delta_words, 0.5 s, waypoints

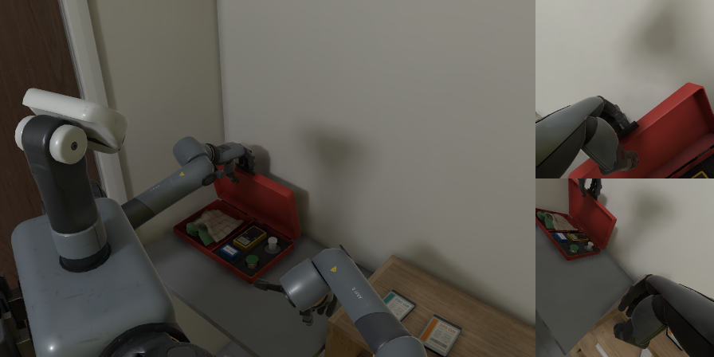R 95 860 730, 0 100 0, 45 0 90, 20, tips 17 28 123, 25 65 124, 6 65 124, -14 65 121. L -77 816 1215, 26 92 30, -61 39 -69, 40, tips 17 -19 123, 26 -75 125, 6 -75 124, -15 -75 121. Base. Camera 1855, 0 57 82, 100 0 0

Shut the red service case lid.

R right 1 open 1t500500500i500500500m500501500r500499500 L left 7 down 1 near 9 tipnear 1 tipleft 1 close 1t500500500i500501500m500501500r500500500 B500500500
